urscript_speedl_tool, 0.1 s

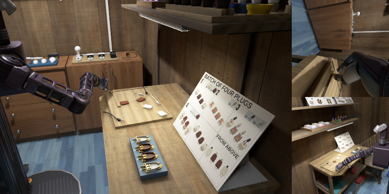R -253 547 1289, 68 70 21, -23 -6 97, 2, tips 12 28 104, 13 50 106, 6 37 62, -8 34 56, -18 33 50. Base. Camera 587, -1 42 91, 100 2 0

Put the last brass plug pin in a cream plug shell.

speedl(in_tool([0.013, 0.000, 0.011, 0.00, 0.00, 0.00]), a=5)
rq_move(247)
set_thumb([0.000, 0.000, 0.000])
set_index([0.000, 0.000, 0.000])
set_middle([0.000, 0.000, 0.000])
set_ring([0.000, 0.000, 0.000])
set_little([0.000, 0.000, 0.000])
set_base([0.000, 0.000, 0.00])
